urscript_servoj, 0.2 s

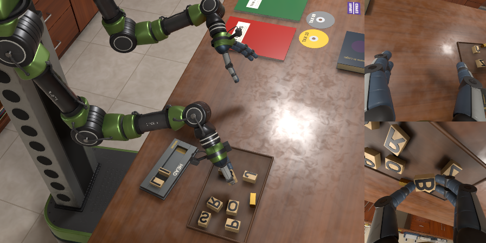R joints -9 11 94 -42 -75 -102, 630 -211 77, 32 0 -95, -43 89 -15, 38, tips 0 -28 145, 12 27 146, -12 27 146. L joints 13 7 104 63 -92 60, 621 188 165, 67 -28 -68, -27 -95 13, 126, tips 0 75 145, 12 -74 147, -12 -74 147. Torso joints 606. Base. Camera 783 -1061 1359, -21 62 -76, 97 22 -9
servoj([-0.1611, 0.1931, 1.6377, -0.7353, -1.3155, -1.7722]) # right
rq_move(178) # right
set_thumb([0.000, -0.028, 0.145]) # right
set_index([0.012, 0.027, 0.146]) # right
set_middle([-0.012, 0.027, 0.146]) # right
servoj([0.2348, 0.1262, 1.8158, 1.0912, -1.5971, 1.0431]) # left
rq_move(0) # left
set_thumb([0.000, 0.075, 0.145]) # left
set_index([0.012, -0.074, 0.147]) # left
set_middle([-0.012, -0.074, 0.147]) # left
set_torso([0.606])
set_base([0.000, 0.000, 0.0000])

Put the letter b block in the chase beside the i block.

servoj([-0.2194, -0.1621, 1.9142, -0.9765, -0.9161, -1.5178]) # right
rq_move(208) # right
set_thumb([0.000, -0.023, 0.144]) # right
set_index([0.012, 0.023, 0.145]) # right
set_middle([-0.012, 0.025, 0.146]) # right
servoj([0.2339, 0.1273, 1.8135, 1.0897, -1.5958, 1.0430]) # left
set_base([0.000, 0.000, 0.0005])
